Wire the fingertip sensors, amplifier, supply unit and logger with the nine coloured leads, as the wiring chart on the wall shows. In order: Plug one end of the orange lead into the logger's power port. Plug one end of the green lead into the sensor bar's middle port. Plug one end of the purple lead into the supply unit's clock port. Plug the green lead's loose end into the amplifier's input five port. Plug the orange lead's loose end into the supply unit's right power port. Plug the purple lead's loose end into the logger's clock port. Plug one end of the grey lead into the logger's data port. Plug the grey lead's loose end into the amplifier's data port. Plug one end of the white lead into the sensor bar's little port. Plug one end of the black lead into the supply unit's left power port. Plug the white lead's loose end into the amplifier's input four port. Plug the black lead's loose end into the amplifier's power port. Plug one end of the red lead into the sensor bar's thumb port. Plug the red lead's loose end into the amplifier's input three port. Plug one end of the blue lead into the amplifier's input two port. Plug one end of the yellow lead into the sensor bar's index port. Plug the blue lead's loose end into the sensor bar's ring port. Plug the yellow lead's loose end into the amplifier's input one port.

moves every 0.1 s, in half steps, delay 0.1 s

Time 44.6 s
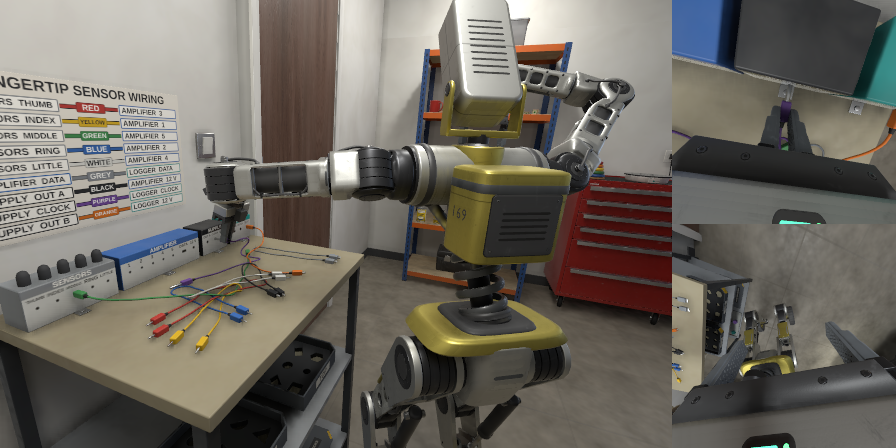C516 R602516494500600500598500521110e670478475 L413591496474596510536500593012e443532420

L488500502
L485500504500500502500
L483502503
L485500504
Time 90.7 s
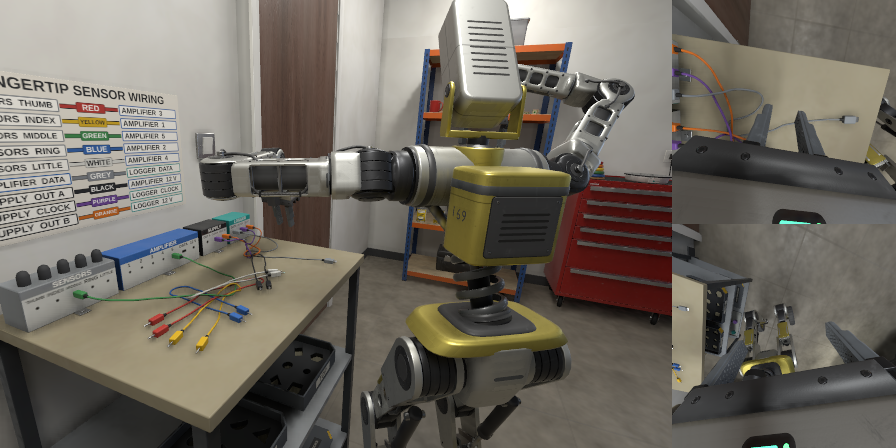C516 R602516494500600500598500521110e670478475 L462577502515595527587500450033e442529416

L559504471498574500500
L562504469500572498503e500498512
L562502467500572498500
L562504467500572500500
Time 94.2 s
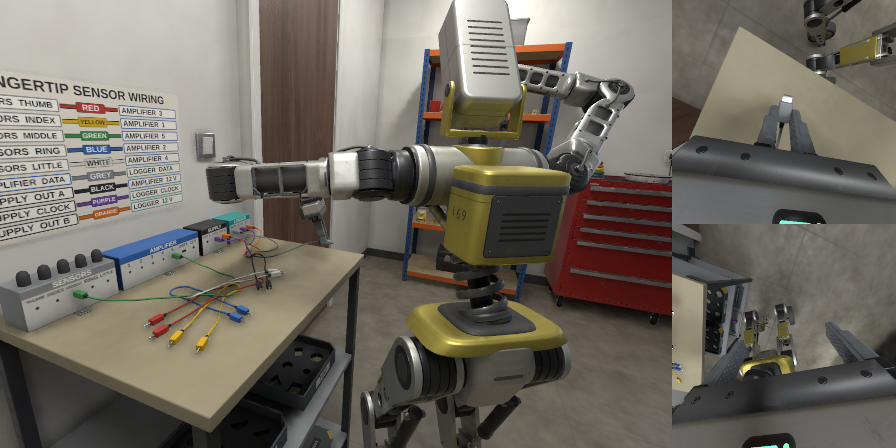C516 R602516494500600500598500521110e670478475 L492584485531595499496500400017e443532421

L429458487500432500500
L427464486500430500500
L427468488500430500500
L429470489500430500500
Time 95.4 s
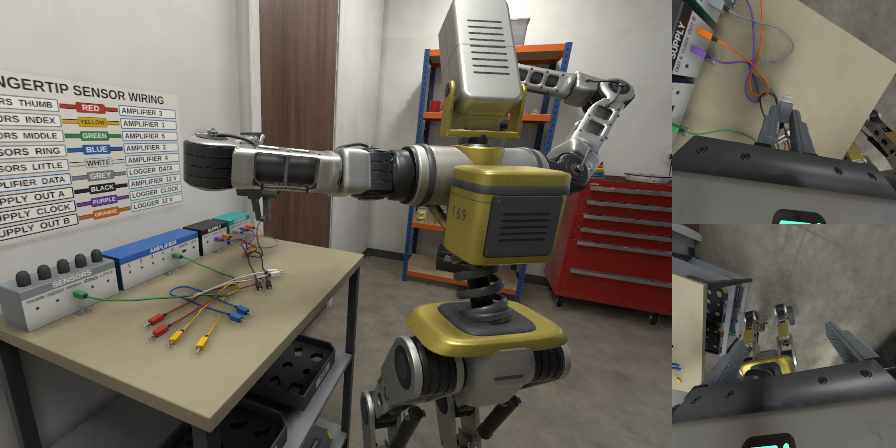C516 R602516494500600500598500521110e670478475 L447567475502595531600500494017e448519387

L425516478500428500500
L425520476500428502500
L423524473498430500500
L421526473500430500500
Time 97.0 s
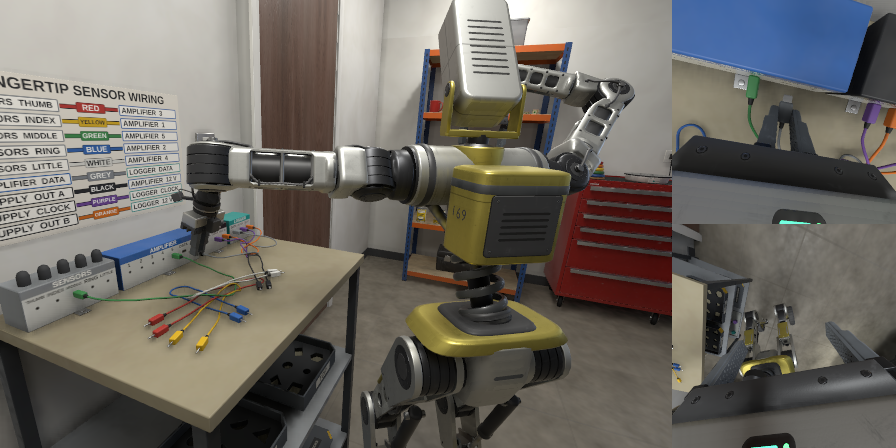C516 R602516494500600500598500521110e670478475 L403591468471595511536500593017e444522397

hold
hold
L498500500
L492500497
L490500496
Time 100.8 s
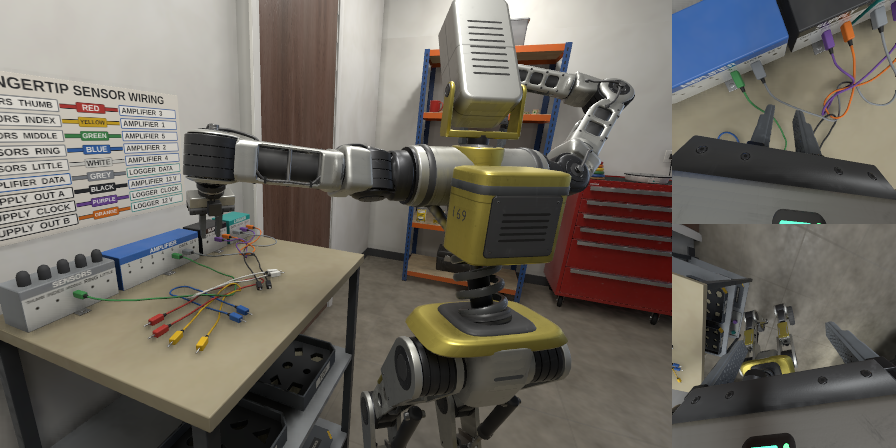C516 R602516494500600500598500521110e670478475 L416577464485595526587500550027e449516384

L555504489500570500500e512502476
L555504489500572500500
L553502488500572500500
L555502489500572498500
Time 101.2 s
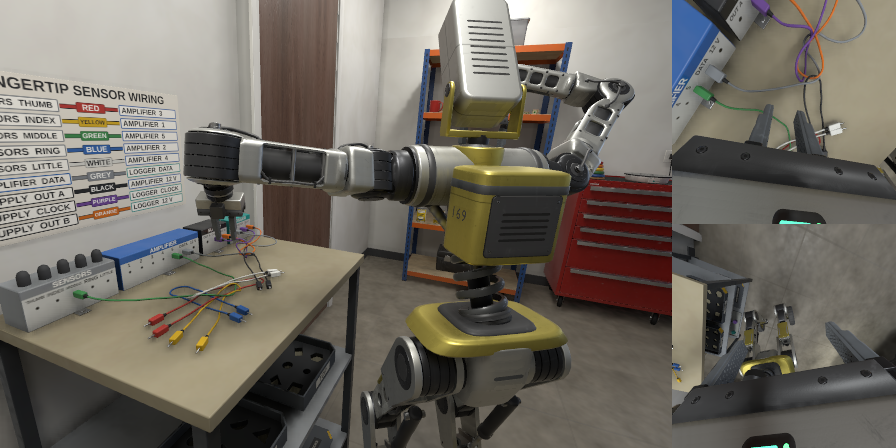C516 R602516494500600500598500521110e670478475 L428577462500595530600500499030e452516378

L555502487500570498500
L555502487500570500500
L557504485500572500500
L559508485500570500500
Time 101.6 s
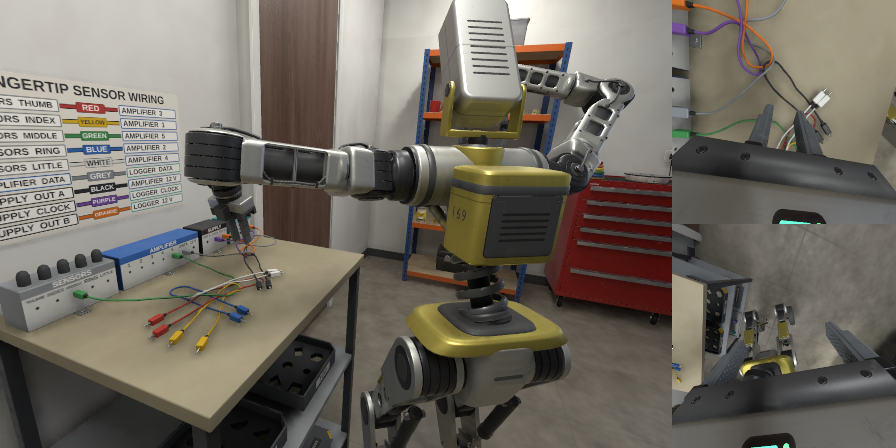C516 R602516494500600500598500521110e670478475 L439578459515595526586500449030e453516376

L557516487500566500500e495512507
L550526490500560498500
L539532494500550498500
L529538497500540500500
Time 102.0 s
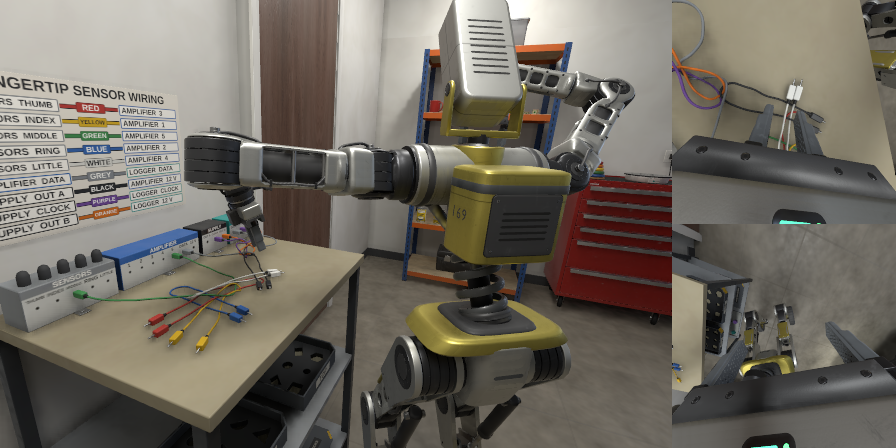C516 R602516494500600500598500521110e670478475 L451582456526595517554500416030e452518377

L520536499500528500500
L512530500500516500500
L506516503500508500500
hold
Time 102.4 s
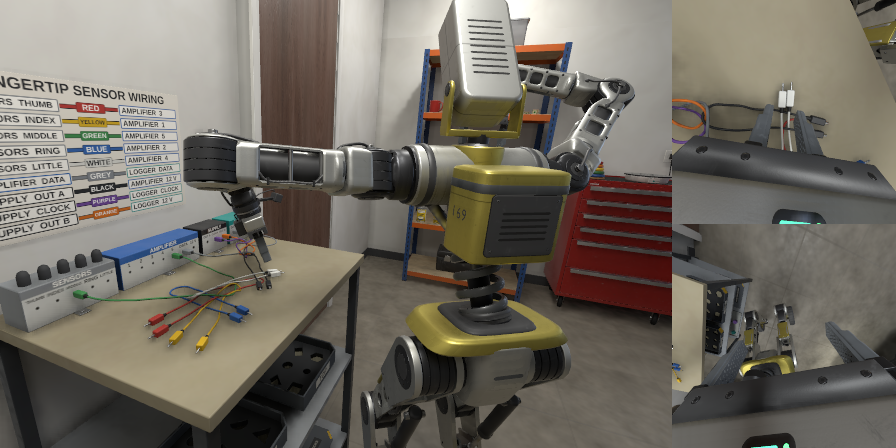C516 R602516494500600500598500521110e670478475 L455589456529595512538500407030e451518381

hold
hold
L509510509500492500485
L517518519500484500470
L519522521500482500500
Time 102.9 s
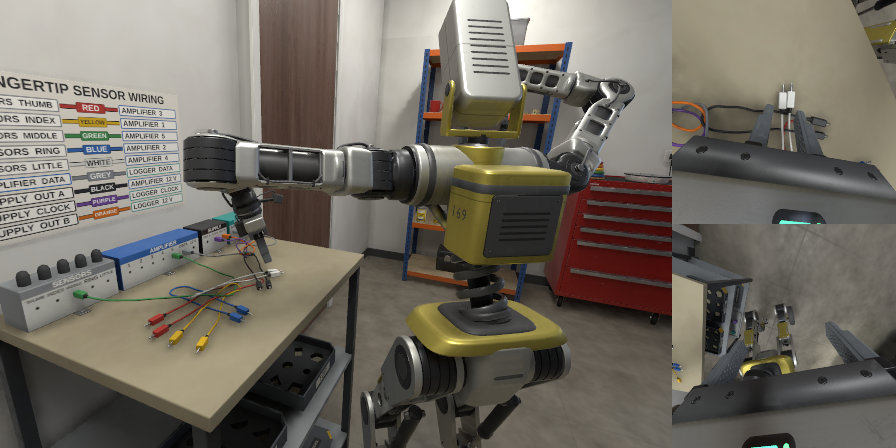C516 R602516494500600500598500521110e670478475 L455590457529595512539500408021e450519382

L517522519500482500500
L512522512
L507520507500496500500
L502518502
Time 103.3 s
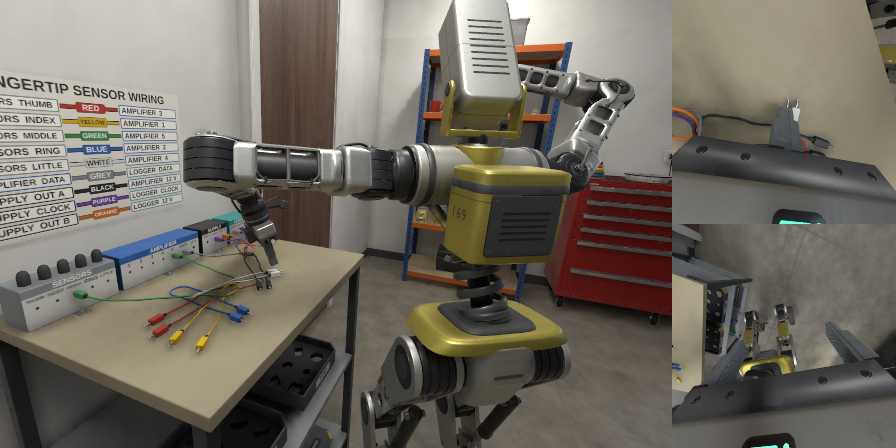C516 R602516494500600500598500521110e670478475 L459595461527595515549500413000e449519385

L500514502
L497506506
L496502514
L495502519
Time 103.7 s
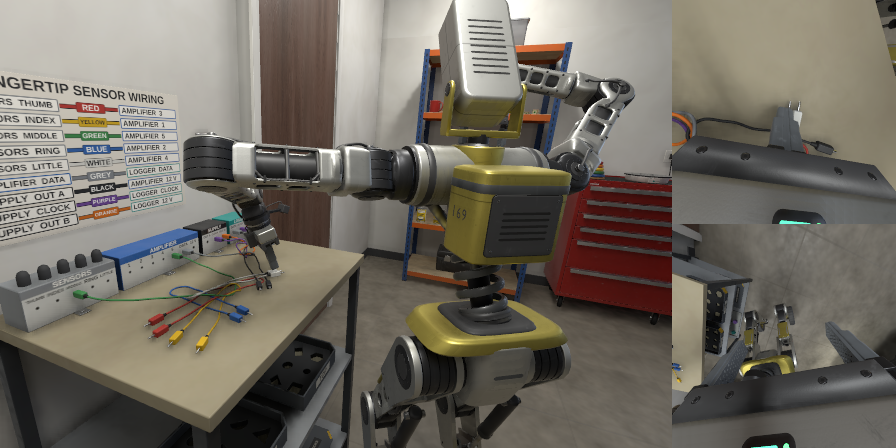C516 R602516494500600500598500521110e670478475 L459597462527595515550500413000e448520386

L493502521
L493502519
L495500517
L496488510
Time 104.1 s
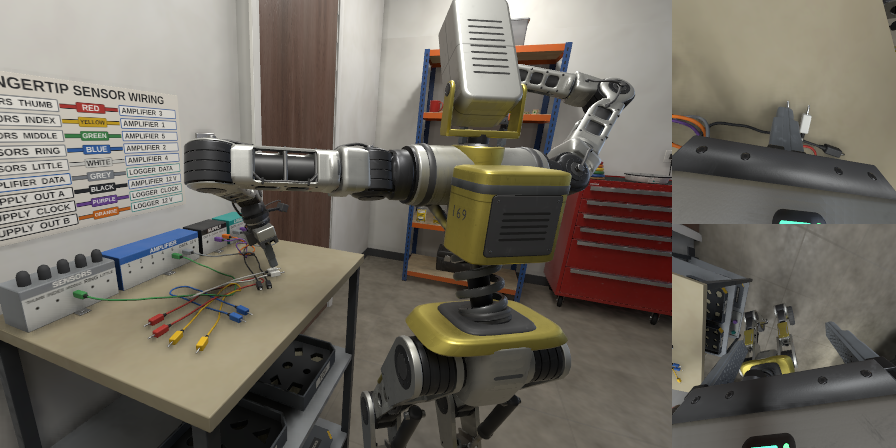C516 R602516494500600500598500521110e670478475 L458597465527595515550499413000e447521389

L496476501502498500516
L488468488
L481470481500500500530
L481476481
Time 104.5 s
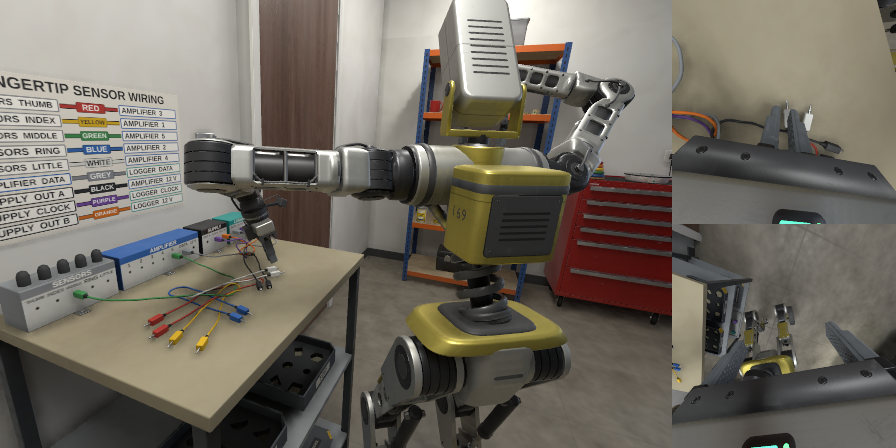C516 R602516494500600500598500521110e670478475 L456593466527595516550500414016e447520388

L484484485
L491492492
hold
L498500500
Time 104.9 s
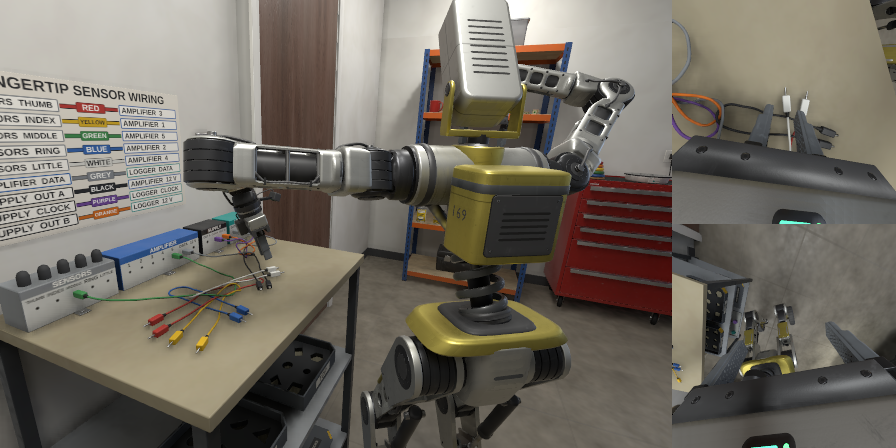C516 R602516494500600500598500521110e670478475 L453589463527595515550500413030e448519385

hold
L500500500500498500496
L502508498500490500500
L505516497500480500494
L507520497500470500500
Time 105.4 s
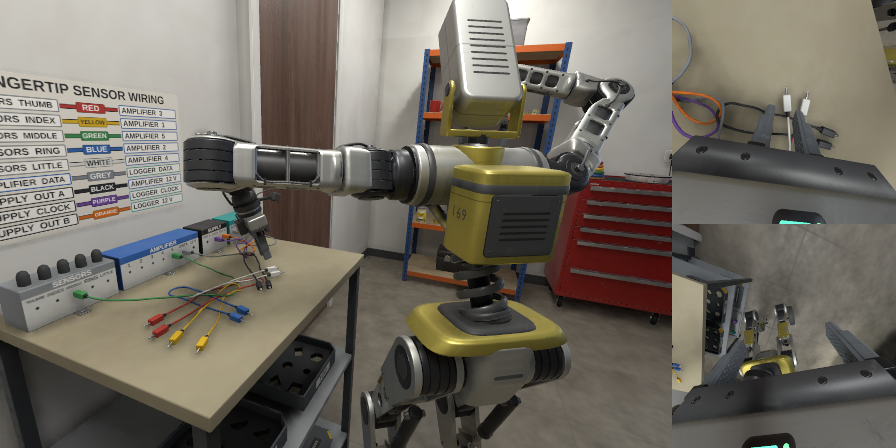C516 R602516494500600500598500521110e670478475 L453590463526595516553500415026e449519385

L507520497500464500500e506500487
L506522499500470500500
L506522501500480500500
L506524501500490500500
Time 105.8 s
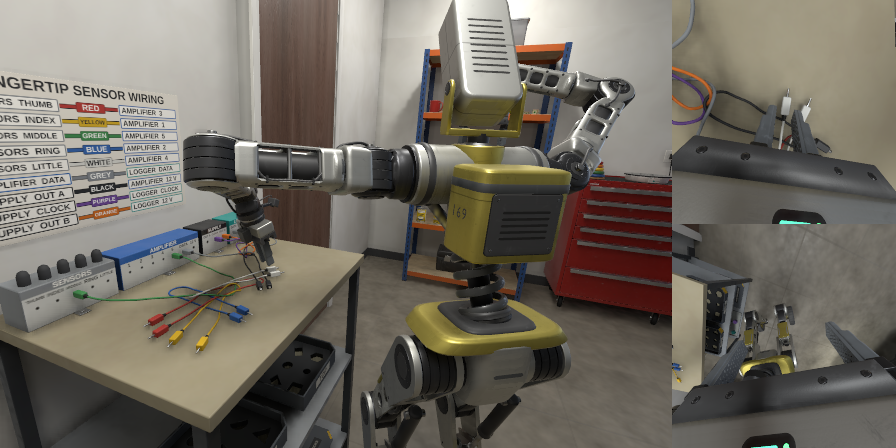C516 R602516494500600500598500521110e670478475 L454594462522595522570500429022e450519382

L506522503500496500497
L505518505
L503514505
L502508500
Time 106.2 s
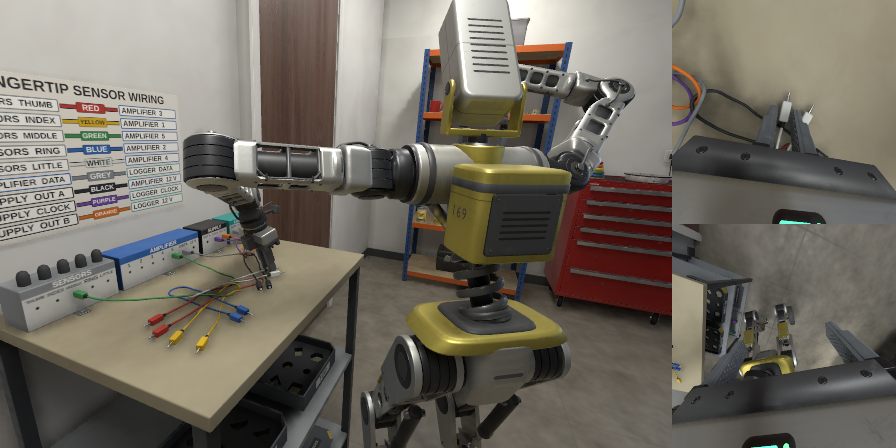C516 R602516494500600500598500521110e670478475 L455599463521595523574500433019e449519384

L500504500500500500481
L500500500
L502500498
hold
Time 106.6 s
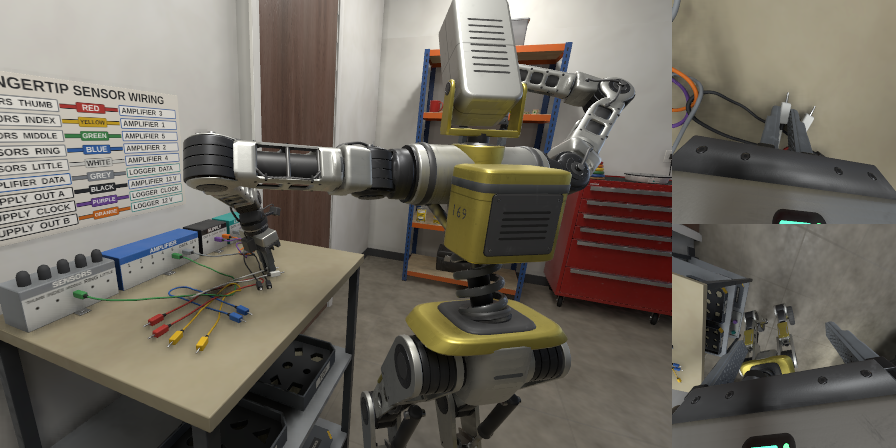C516 R602516494500600500598500521110e670478475 L456600463521595523574500433012e449519384

hold
hold
L500482500
L498460500500498500500
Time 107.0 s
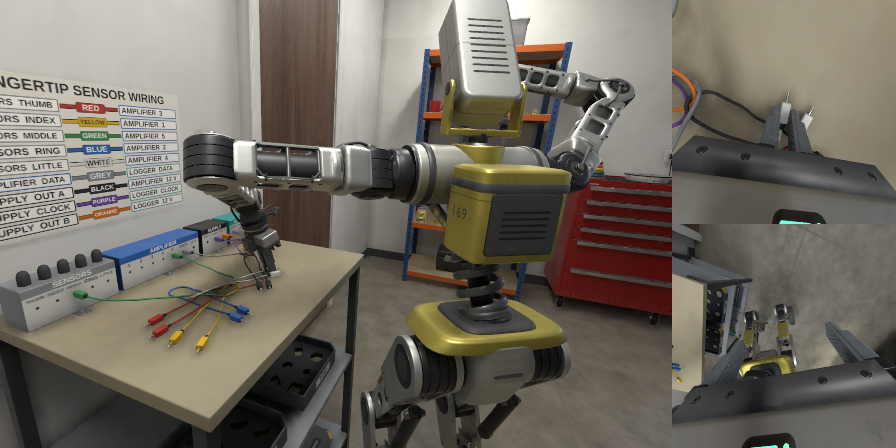C516 R602516494500600500598500521110e670478475 L456600463521595523574500433012e449519384

L494442497500490500500
L489434494500480500500
L472428483500468500500
L454428468500458500500
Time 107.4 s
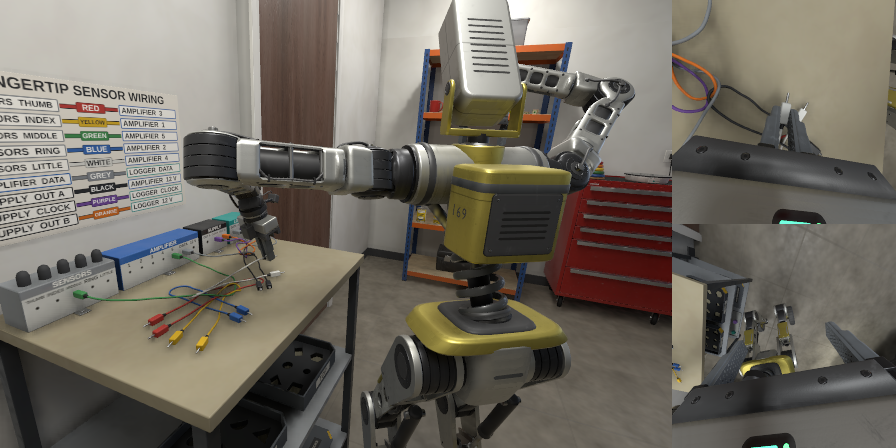C516 R602516494500600500598500521110e670478475 L455589462519595525579500438012e451517379

L435436453500448500500e539488446
L420446445500440500500e538494451
L414456440500434500500
L413462439500430500500
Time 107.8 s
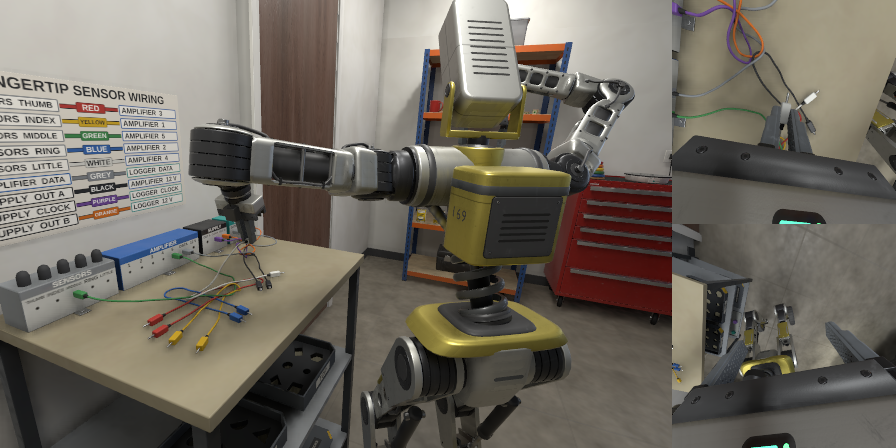C516 R602517494500600500598500521110e670478475 L442575453509595530596500471012e459515368

L415472438500430500500
L415482436498430500500
L416494432498430500500
L416502430500430502500
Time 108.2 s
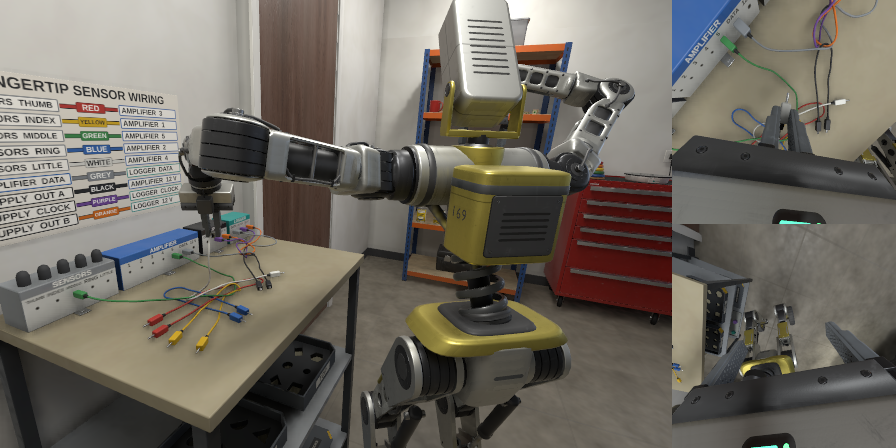C516 R602516494500600500598500521110e670478475 L423568440493595530597500523012e465511362

L414514427500430502500
L415524426500432500500
L416534428500436500500e491502509
L422540433500442502500e484508514
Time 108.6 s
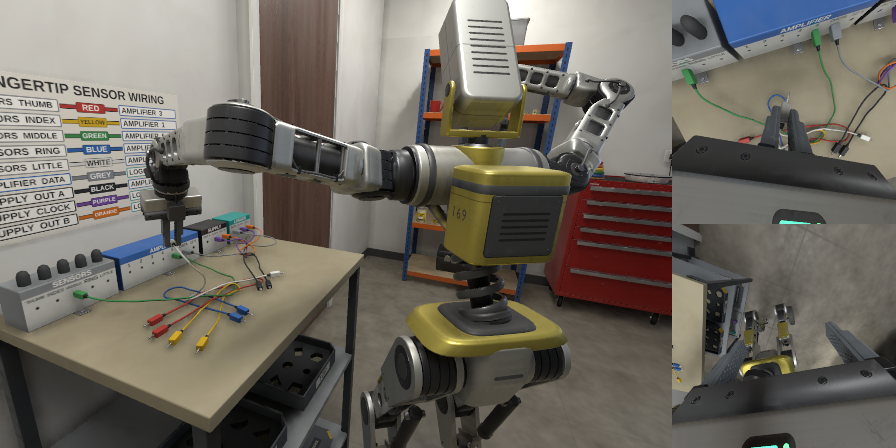C516 R602516494500600500598500521110e670478475 L405571424480595523573499568012e467508361

L437556453500450502500e476512521
L451568476498460502500e469516527
L460564498498474500500
L462552510500484500500
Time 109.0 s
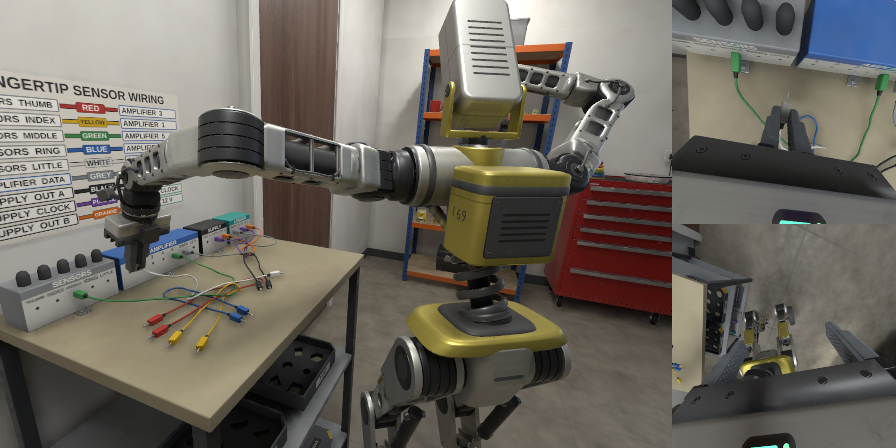C516 R602516494500600500598500521110e670478475 L391582413472595513543500590012e463511365

L467536515
L471520514
L485508508
L495502503
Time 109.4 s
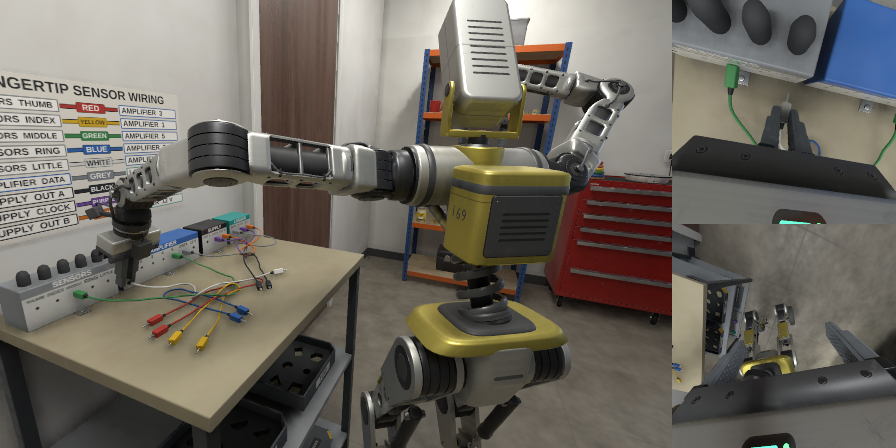C516 R602516494500600500598500521110e670478475 L384590416471595511536500593012e456515372

hold
hold
L500500500
L494500497501500504500
